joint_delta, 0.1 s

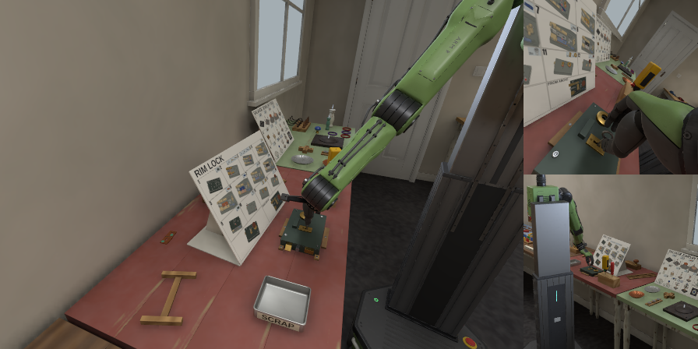R joints 17 25 38 -98 148, 269 -471 77, -16 -7 -99, -95 -27 17, 21, tips 15 29 124, 24 65 125, 7 65 125, -10 40 65. Torso joints 920. Base. Camera 898 -286 550, -77 -45 -45, -52 86 3

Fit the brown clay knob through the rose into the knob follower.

R492502522484503501t500499500i500500500m500500499r500500501 B500500500
